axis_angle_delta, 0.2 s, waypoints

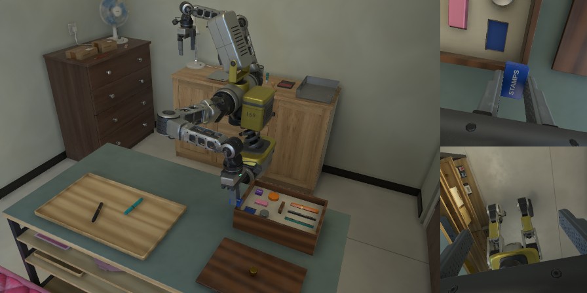R 390 -103 1246, 0 0 -100, 0 -100 0, 110. L -206 563 954, -13 1 -99, 2 100 1, 27. Base. Camera -554 1466 1747, 36 -78 -51, -90 -44 4

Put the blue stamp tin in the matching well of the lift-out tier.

right position: 0.0 0.0 0.0
left position: -3.5 -2.6 -1.4; rotation: -0.07 0.19 0.98 2.3; gripper: 1.7
